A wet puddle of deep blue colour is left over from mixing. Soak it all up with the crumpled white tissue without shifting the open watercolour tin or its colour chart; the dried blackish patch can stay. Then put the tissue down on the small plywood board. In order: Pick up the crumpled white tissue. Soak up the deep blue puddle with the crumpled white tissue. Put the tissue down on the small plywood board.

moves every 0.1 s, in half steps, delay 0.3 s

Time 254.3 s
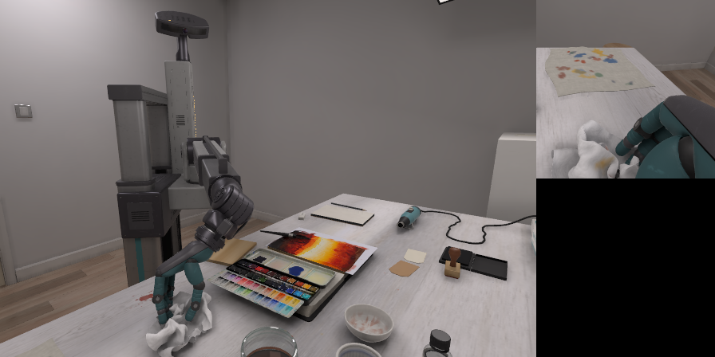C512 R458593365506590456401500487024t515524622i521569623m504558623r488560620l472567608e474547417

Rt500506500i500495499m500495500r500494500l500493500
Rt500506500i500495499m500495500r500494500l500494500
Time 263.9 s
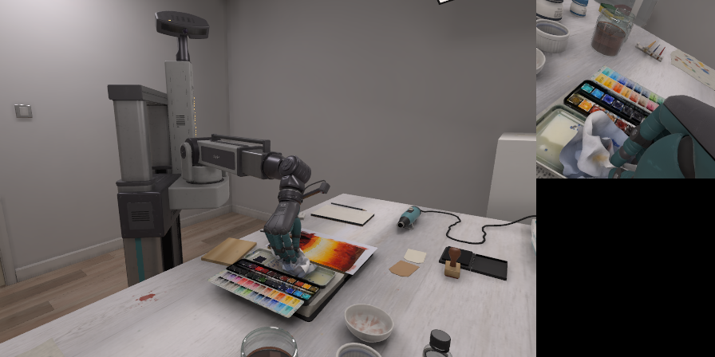C512 R515587410518597487441500419000t516541622i522553621m504549624r488547620l472550606e503539461

hold
hold
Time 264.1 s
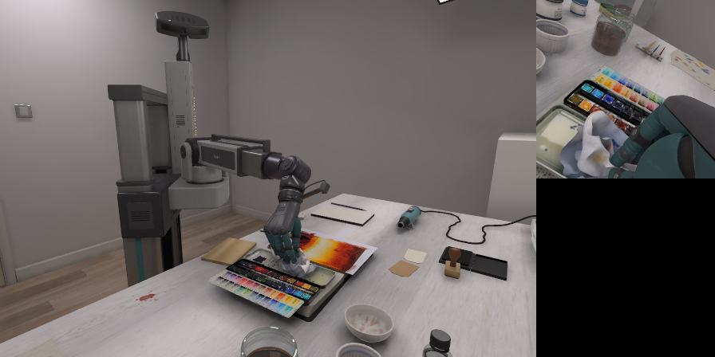C512 R515587410518597487441500419000t516541622i522553621m504549624r488547620l472550606e503539461

hold
hold
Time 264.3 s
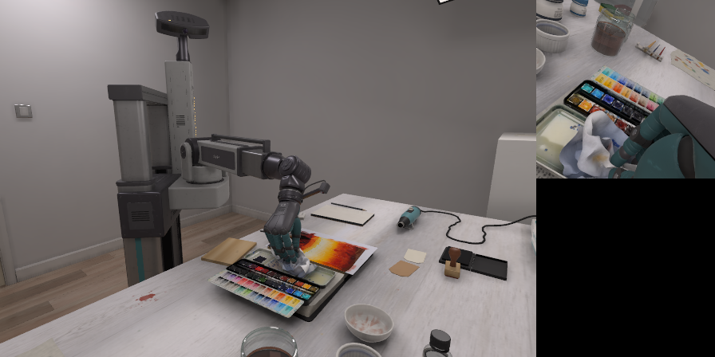C512 R515587410518597487441500419000t516541622i522553621m504549624r488547620l472550606e503539461

R500498498
R498496480
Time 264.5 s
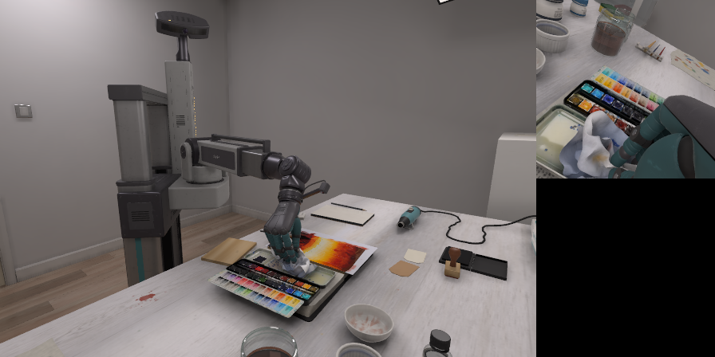C512 R515587410518597487441500419000t516541622i522553621m504549624r488547620l472550606e503539461

R497496460
R504496448
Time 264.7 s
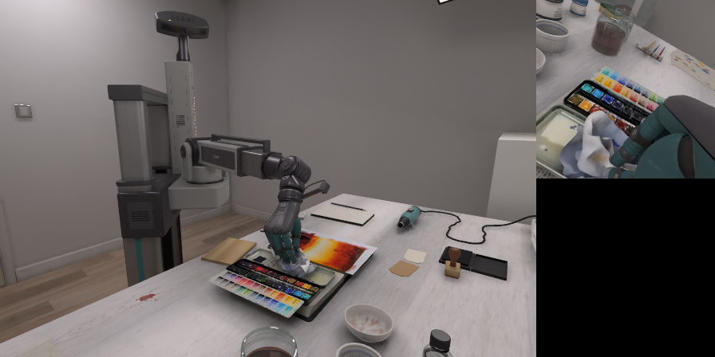C512 R515587410518597487441500419000t516541622i522553621m504549624r488547620l472550606e503539461

R514496447
R530498454
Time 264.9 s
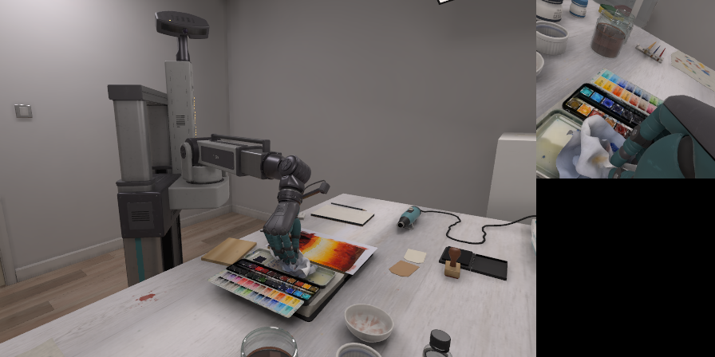C512 R514587407518597487442500419000t516541622i522553621m504549624r488547620l472550606e503538459

R543498461
R551498468
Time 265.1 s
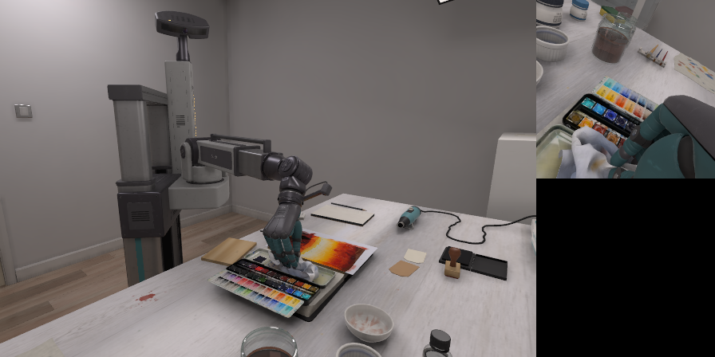C512 R515587401518597487441501419000t516541622i522553621m504549624r488547620l472550606e504538454

R552500474
R548500498
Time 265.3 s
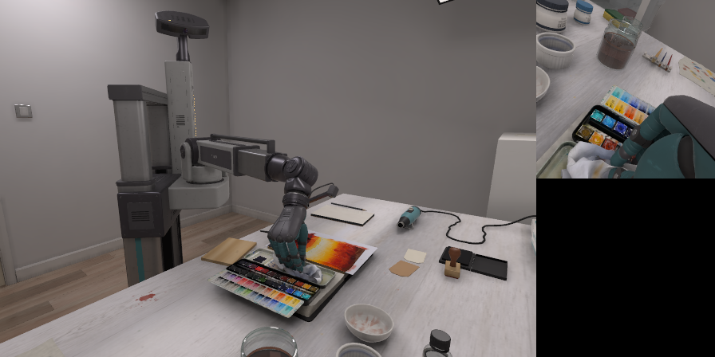C512 R518587396518597487441501419000t516541622i522553621m504549624r488547620l472550606e506538449

R542500523
R525498542
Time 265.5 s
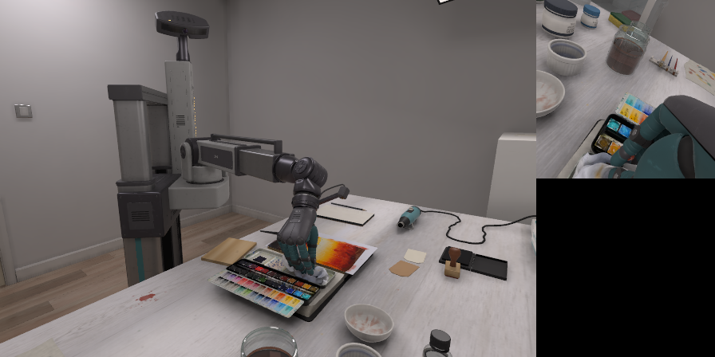C512 R524587393518598487441500419000t516541622i522553621m504549624r488547620l472550606e512538445

R502500548
R478500546
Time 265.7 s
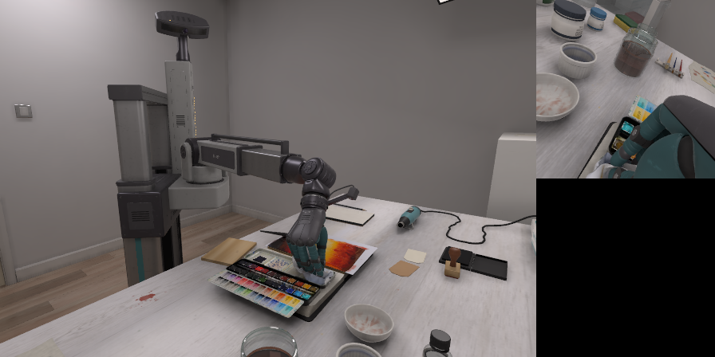C512 R529587393518597487441500419000t516541622i522553621m504549624r488547620l472550606e516538443

R461500541
R455500539
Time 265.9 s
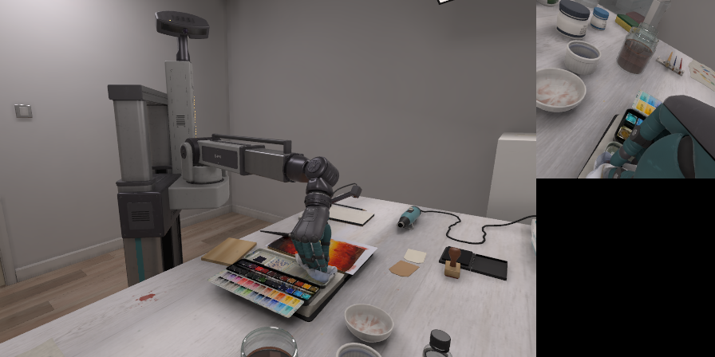C512 R530587398518597487441500419000t516541622i522553621m504549624r488547620l472550606e519538447

R455500537
R455500537
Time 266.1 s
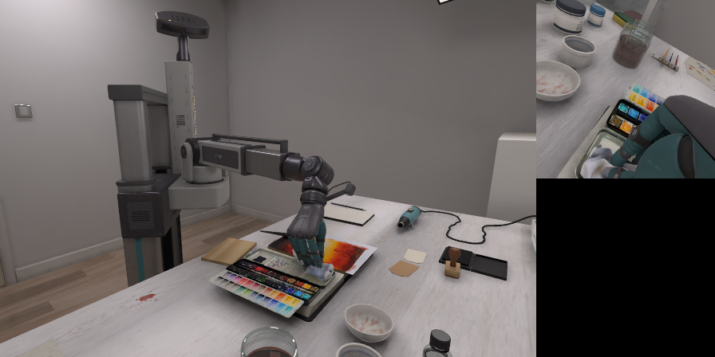C512 R527587403518597487441500419000t516541622i522553621m504549624r488547620l472550606e516538452

R455500537
R455500537
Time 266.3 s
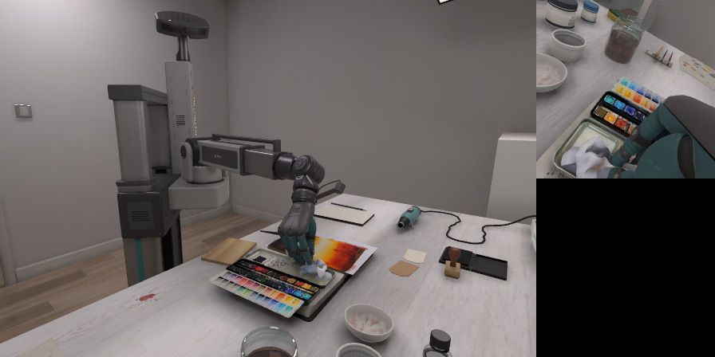C512 R522587407519597487442500419000t516541622i522553621m504549624r488547620l472550606e511538456

R455498537
R455498537500502502500
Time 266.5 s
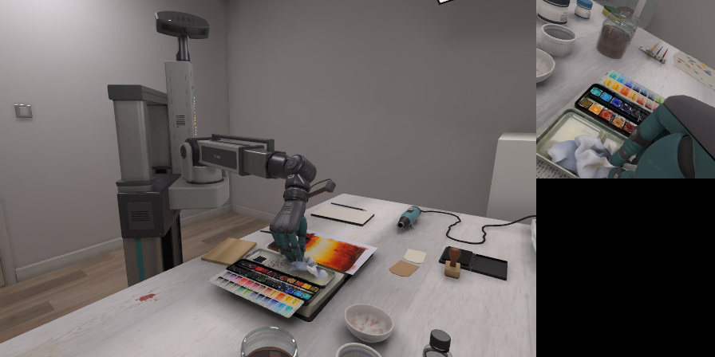C512 R517587410519597487442500419000t516541622i522553621m504549624r488547620l472550606e506538460

R455500537500508502500
R457500539502518502500
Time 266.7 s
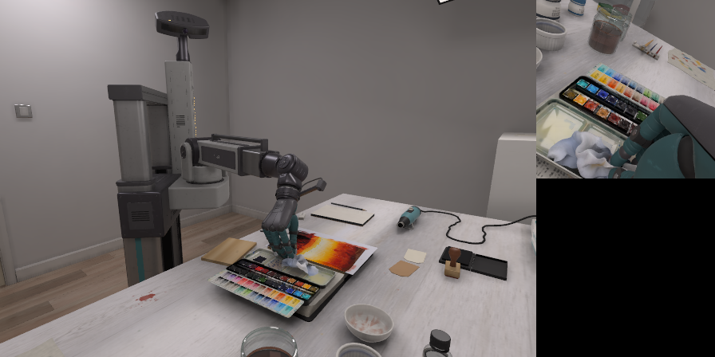C512 R512587414519597487441500419000t516541622i522553621m504549624r488547620l472550606e502538464

R457500537504530502500
R459500537504536504500
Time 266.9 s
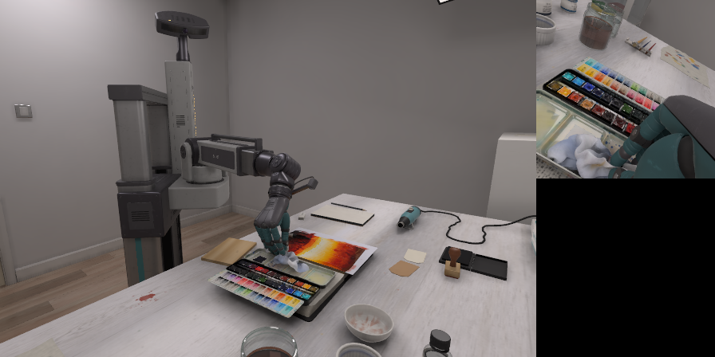C512 R507586418518597486441500420000t516541622i522553621m504549624r488547620l472550606e497538468

R459500535504536504500
R455500531502528502500
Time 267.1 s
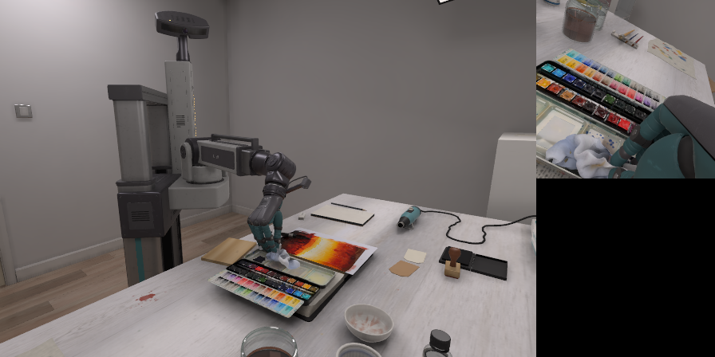C512 R502586422517598486434500425000t516541622i522553621m504549624r488547620l472550606e494538472

R454500518502520502500
R465500489
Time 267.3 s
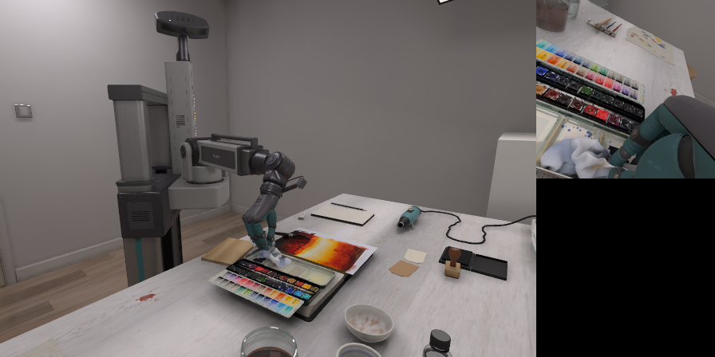C512 R497587426514598485425500434000t516541622i522553621m504549624r488547620l472550606e493538474

R483500463502500502500
R504500448500488500500
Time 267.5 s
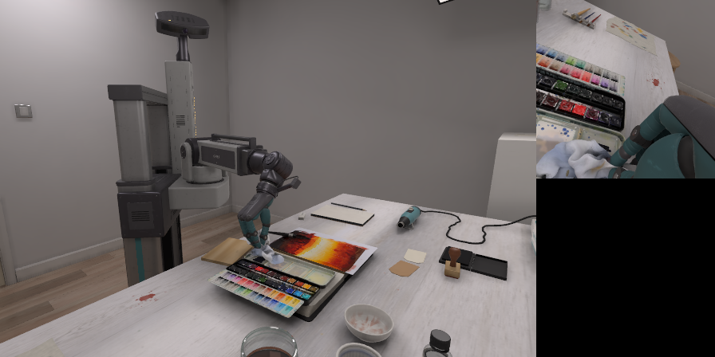C512 R492587429512598484419500441000t516541622i522553621m504549624r488547620l472550606e492538475

R524498450498478500500
R534498454496470498500
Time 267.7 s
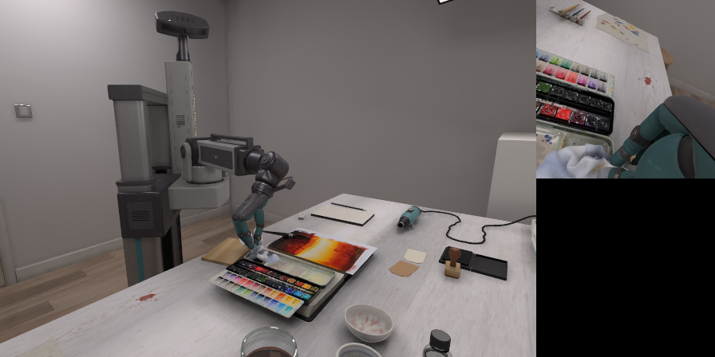C512 R489587426511598484418500443000t516541622i522553621m504549624r488547620l472550606e490538475

R539498459496466498500
R543500461496466498500
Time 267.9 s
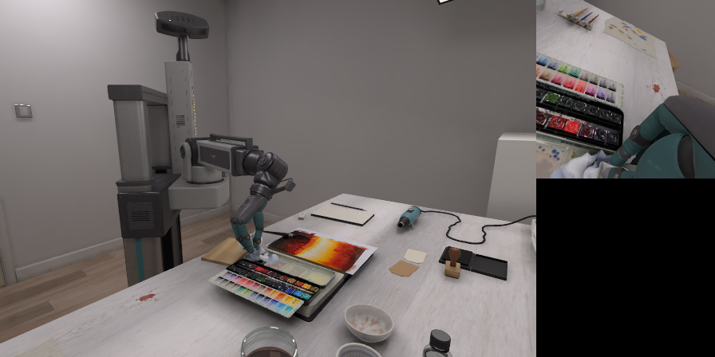C512 R490587421512598485421500439000t516541622i522553621m504549624r488547620l472550606e489538470

R547500462496472498500
R547498464498482498500
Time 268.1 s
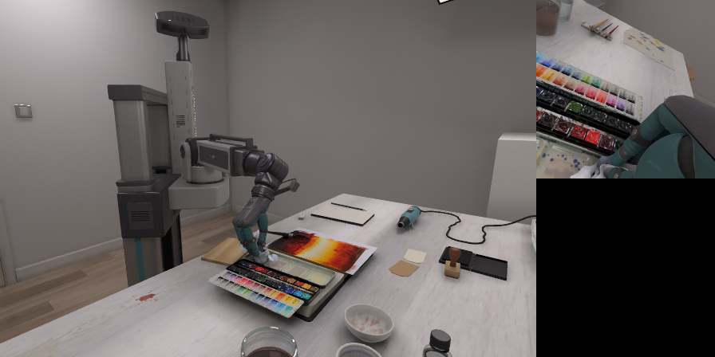C512 R493587416515598486428500430000t516541622i522553621m504549624r488547620l472550606e490538467

R545492465
R536468473
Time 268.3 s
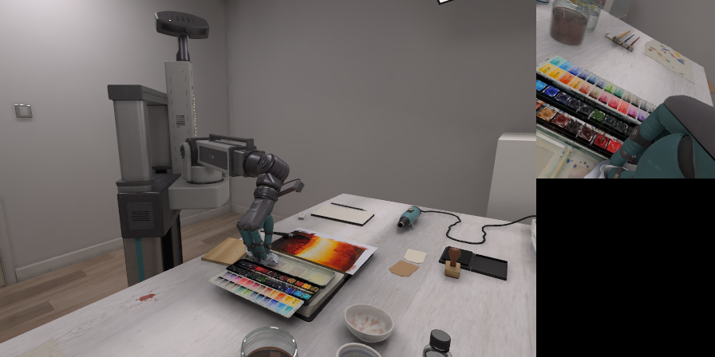C512 R498587412517598487437500422000t516541622i522553621m504549624r488547620l472550606e490538464

R521444486
R493432513498500500500
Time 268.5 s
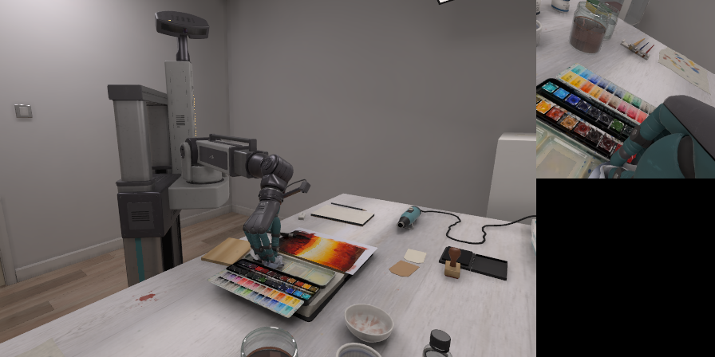C512 R503586408518598488441500419000t516541622i522553621m504549624r488547620l472550606e493538461

R469436540
R460454549500508500500
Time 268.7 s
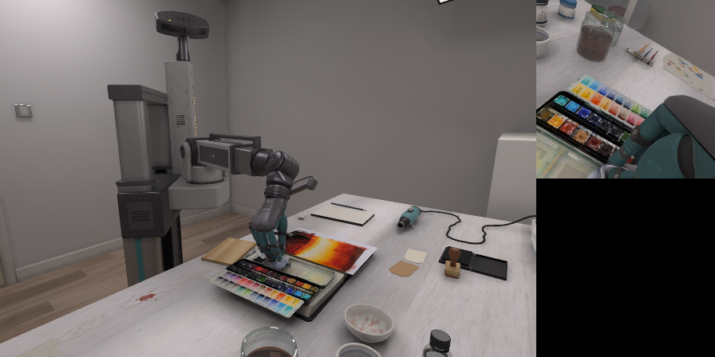C512 R506582405518598487442500419000t516541622i522553621m504549624r488547620l472550606e496536457

R464474545500514500500
R480490527
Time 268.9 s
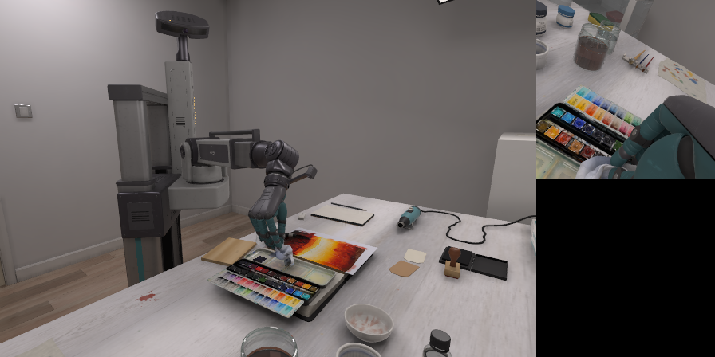C512 R505575407518597487442500419000t516541622i522553621m504549624r488547620l472550606e496530458

R495498510502504502500
hold
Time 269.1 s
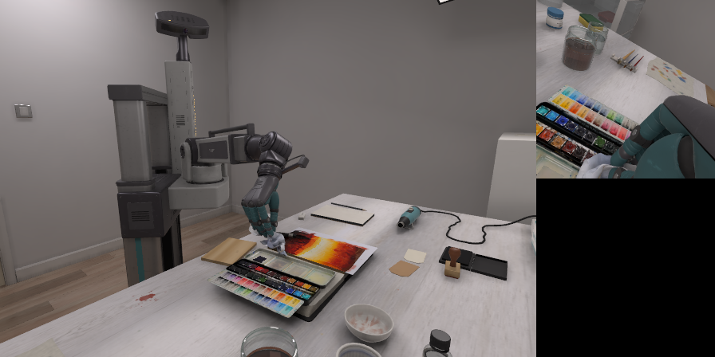C512 R500571412518597486439500421000t516541622i522553621m504549624r488547620l472550606e492525463

hold
hold
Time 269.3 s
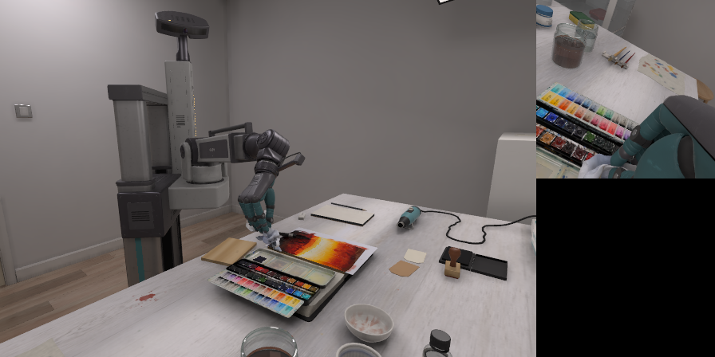C512 R498570415517597486437500423000t516541622i522553621m504549624r488547620l472550606e490525466

hold
hold
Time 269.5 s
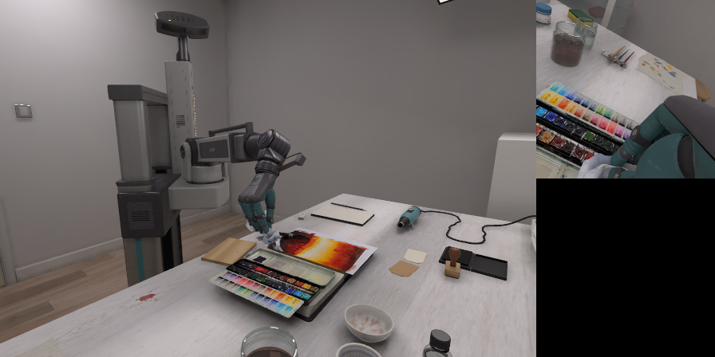C512 R498570415517598486436500423000t516541622i522553621m504549624r488547620l472550606e491524466

hold
hold
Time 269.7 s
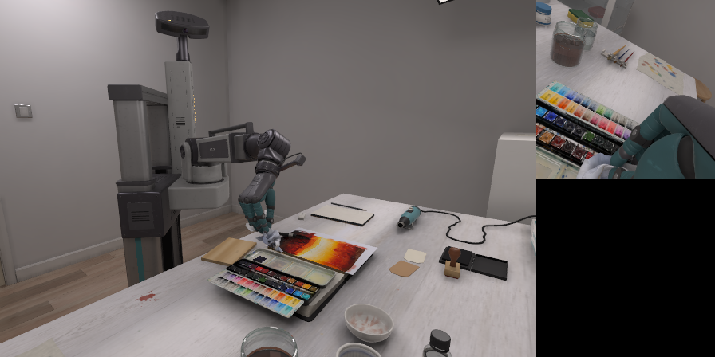C512 R498570415517598486436500423000t516541622i522553621m504549624r488547620l472550606e491524466

hold
hold
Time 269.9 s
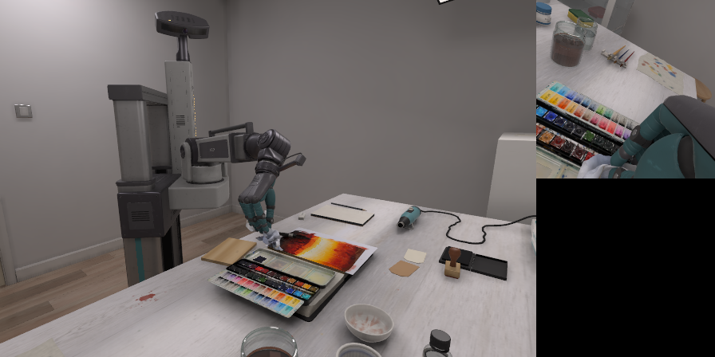C512 R498570415517598486436500423000t516541622i522553621m504549624r488547620l472550606e491524466

hold
hold
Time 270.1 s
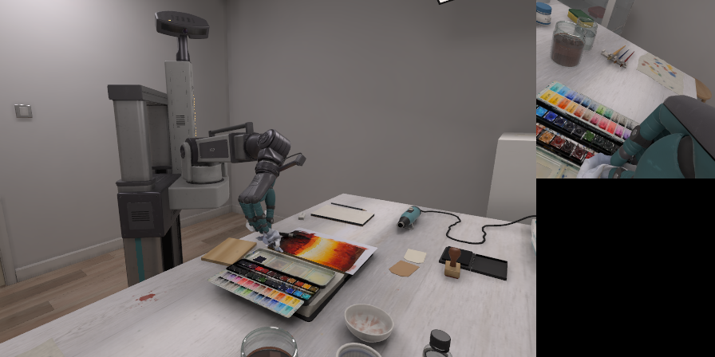C512 R498570415517598486436500423000t516541622i522553621m504549624r488547620l472550606e491524466

hold
hold
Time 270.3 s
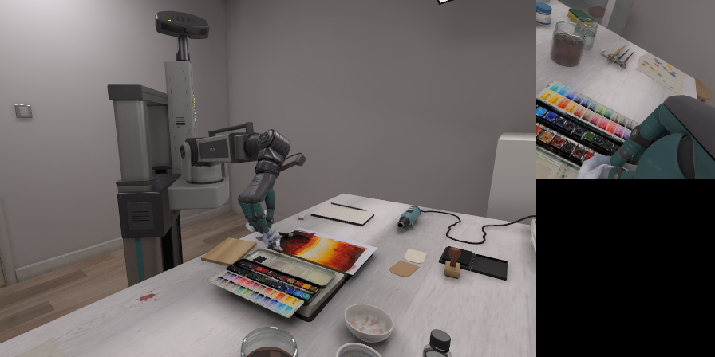C512 R498570415517598486436500423000t516541622i522553621m504549624r488547620l472550606e491524466

hold
hold
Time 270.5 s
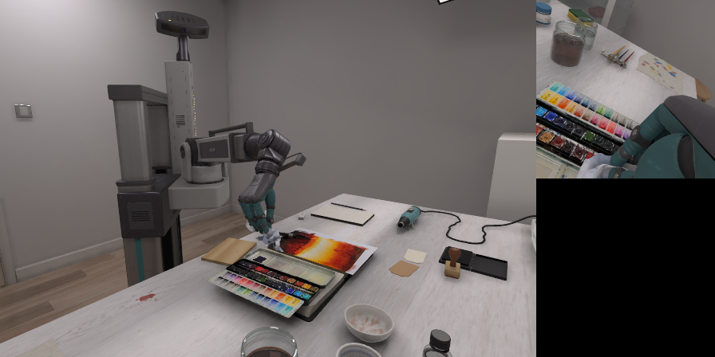C512 R498570415517598486436500423000t516541622i522553621m504549624r488547620l472550606e491524466

hold
R504500498500498500500
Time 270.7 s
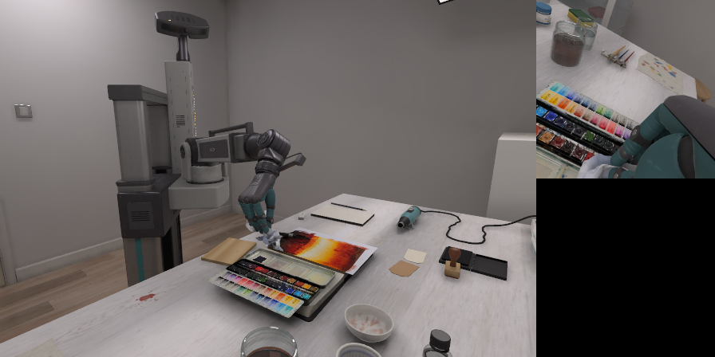C512 R498570415517598486436500423000t516541622i522553621m504549624r488547620l472550606e491524466

R520506481498492500500
R537518463498488500500
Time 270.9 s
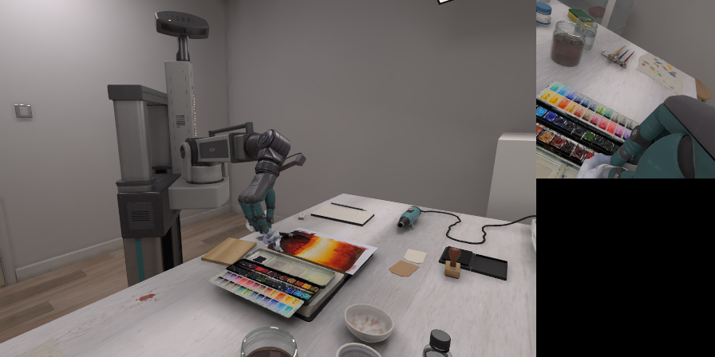C512 R498570415517598486436500423000t516541622i522553621m504549624r488547620l472550606e491524466

R541542459500490498500
R535564467
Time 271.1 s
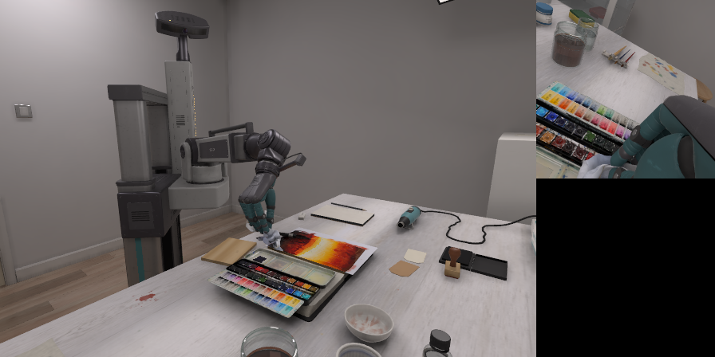C512 R499570414517598486437500422000t516541622i522553621m504549624r488547620l472550606e491524466

R515566483
R498556502
